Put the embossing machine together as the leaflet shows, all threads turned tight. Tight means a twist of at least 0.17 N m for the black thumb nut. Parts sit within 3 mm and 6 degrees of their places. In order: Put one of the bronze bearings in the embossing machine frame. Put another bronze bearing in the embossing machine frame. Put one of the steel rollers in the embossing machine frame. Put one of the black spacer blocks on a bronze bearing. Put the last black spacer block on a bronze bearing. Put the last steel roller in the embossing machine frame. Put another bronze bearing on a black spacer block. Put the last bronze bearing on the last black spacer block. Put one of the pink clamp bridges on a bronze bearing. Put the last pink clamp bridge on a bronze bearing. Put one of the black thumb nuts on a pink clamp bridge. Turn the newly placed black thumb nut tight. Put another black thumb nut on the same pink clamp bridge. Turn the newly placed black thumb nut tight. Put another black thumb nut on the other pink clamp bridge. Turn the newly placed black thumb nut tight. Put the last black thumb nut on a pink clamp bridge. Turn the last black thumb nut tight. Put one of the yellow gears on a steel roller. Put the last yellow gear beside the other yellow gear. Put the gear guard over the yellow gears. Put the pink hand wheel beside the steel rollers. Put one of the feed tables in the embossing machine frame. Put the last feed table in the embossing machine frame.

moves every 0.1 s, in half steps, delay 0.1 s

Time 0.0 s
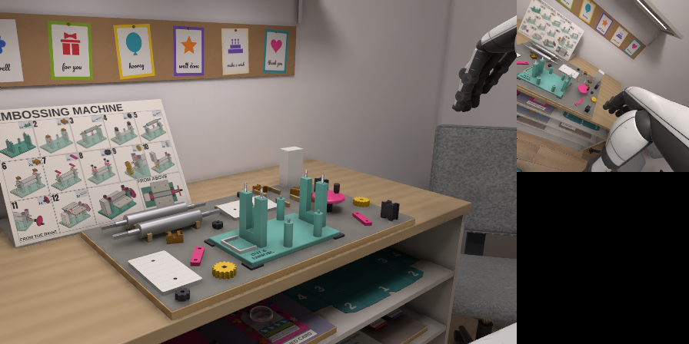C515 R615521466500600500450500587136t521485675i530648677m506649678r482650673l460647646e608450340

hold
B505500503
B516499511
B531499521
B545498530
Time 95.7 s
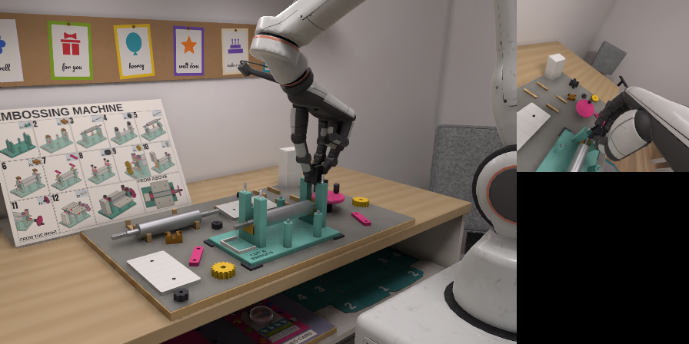C515 R535558495501600502576498565018t521547676i533586678m508586678r486561579l469560572e582449406

hold
R501516499
R501536499
R500546500
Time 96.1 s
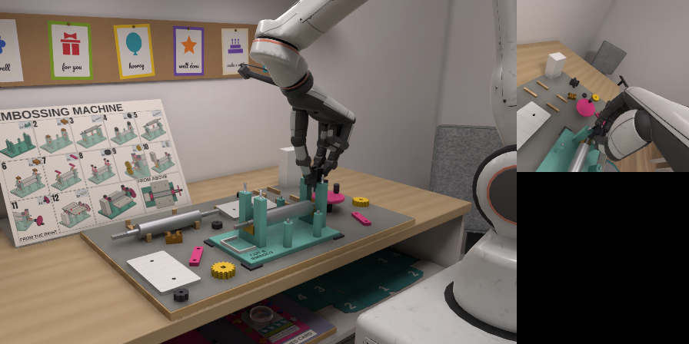C515 R535561495501600502576498565018t521547676i533586678m508586678r486561579l469560572e581449407

R500544500
R501536499
R501526499
R501512499
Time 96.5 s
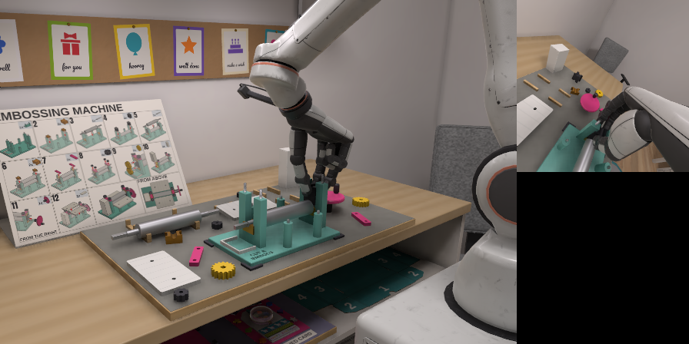C515 R535570495501600502576498565018t521547676i533586678m508586678r486561579l469560572e577450410

hold
hold
hold
Rt500509498i499495499m500495499
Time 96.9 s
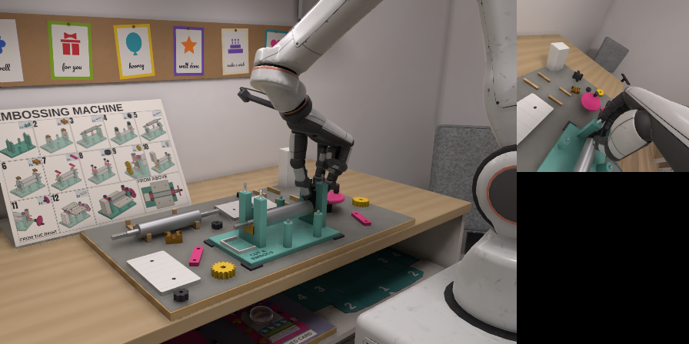C515 R535571495501600502576498565018t521547676i533586678m508586678r486561579l469560572e577450411

Rt501500500i500499500m500499500
R500498500t500499500i500501500m500501500
Rt500499500i500502500m500502500
Rt500498499m500502499
Rt500497500i500503500m500503500
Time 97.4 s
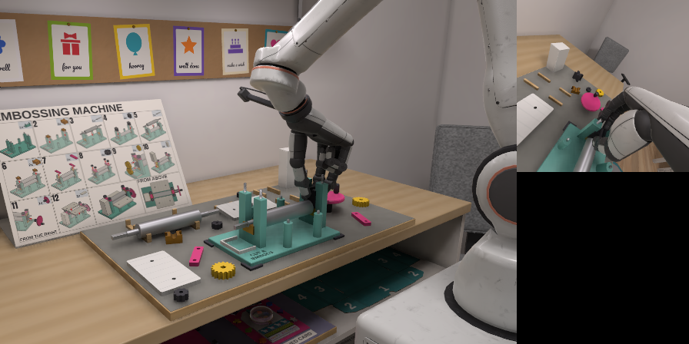C515 R535571495501600502576498565022t521545676i533588678m508588678r486561579l469560572e577450411

Rt500496500i500503500m500504500
Rt500498500m500503500r500499501l500499501
R503498500t500498500i500502500r500498506l501497504
Rr500498505l502496506
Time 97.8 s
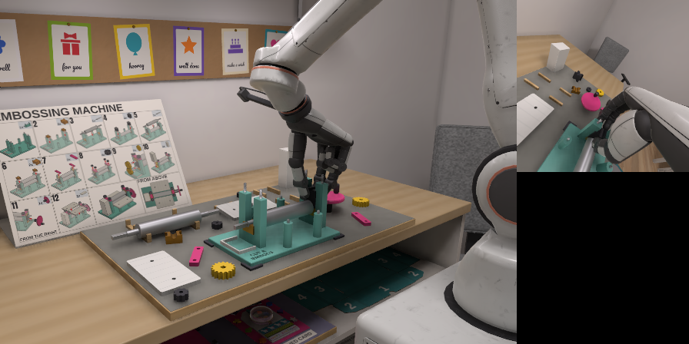C515 R535571495501600502576498565029t521542676i533591678m508592678r486561579l469559573e577451411

Rr500498509l501498507
Rr500499506
Rr499500505l500500503
Rr500500503l500500502
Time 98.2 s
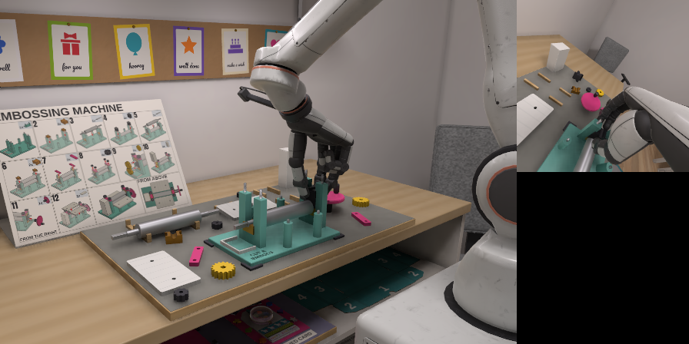C515 R535571495501600502576498565030t521541676i533592678m508592678r486558589l469556580e577450411

Rr500500503l500500502
Rl501500503
R501486499r500499502l501500502
R501462499
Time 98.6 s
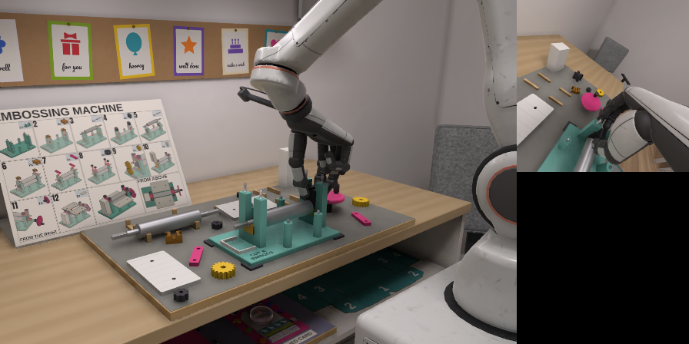C515 R535571495501600502576498565030t521541676i533592678m508592678r486558592l469556583e577450411

R503436503500502500500l500500501
R504418510500504500500
R508422531500506500500
R514446567497506500500
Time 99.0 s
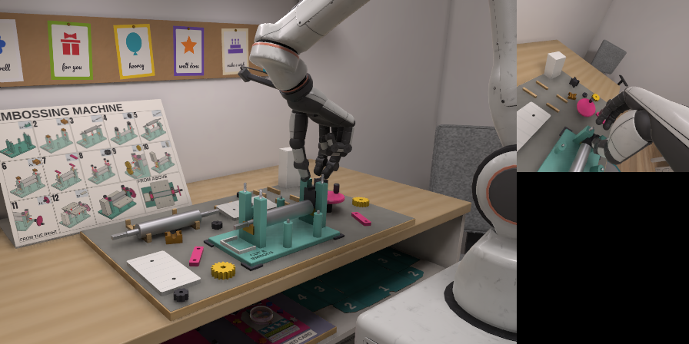C515 R535558496501600502577498564030t521541676i533592678m508592678r486557594l469556585e581449407

R519472592497506500500
R522484601500506500500
R523492599500506500500
R523496602501506501500
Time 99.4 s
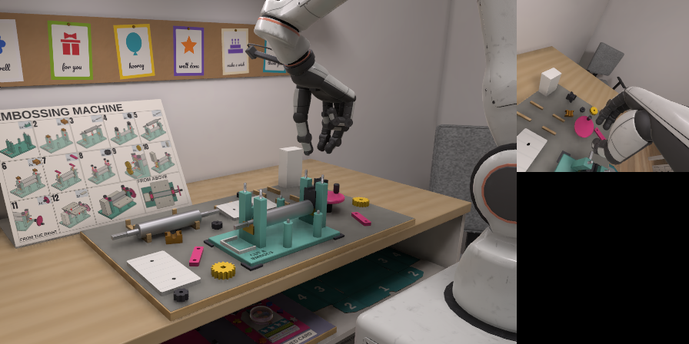C515 R538550514501600500580499560030t521541676i533592678m508592678r486557594l469556585e578451415

R522500604503506500500
R523504602503506500500
R522510601503506500500
R522518601503506500500
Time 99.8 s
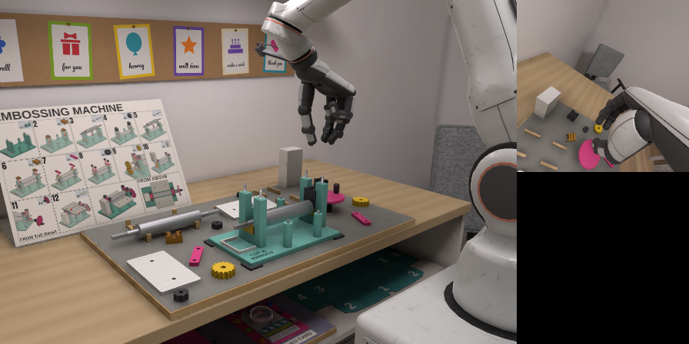C515 R543550537501600499582500557030t521541676i533592678m508592678r486557594l469556585e572457430

R521534591503506500500
R517556575503506500500
R513576551503504500500
R507588521504504502500
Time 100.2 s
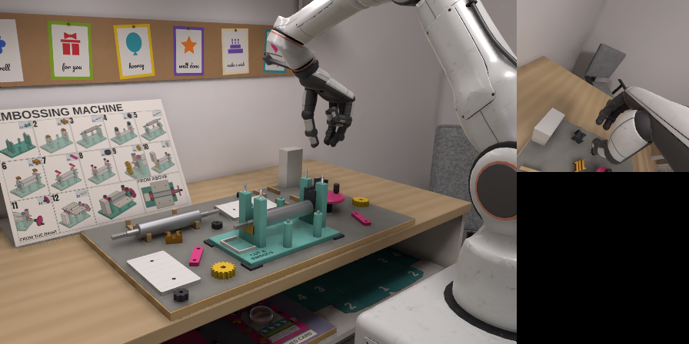C515 R547557556501600499585500553030t521541676i533592678m508592678r486557594l469556585e568468446

R501582504504504502500
R500566497503504500500
R500542497
R500518497
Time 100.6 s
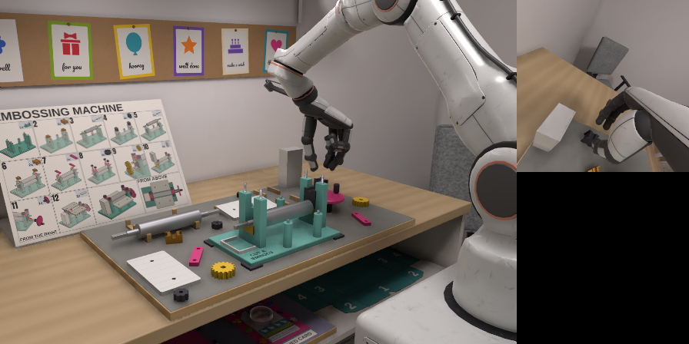C515 R547575560500600499586500550030t521541676i533592678m508592678r486557594l469556585e566474452

hold
hold
hold
R501516499
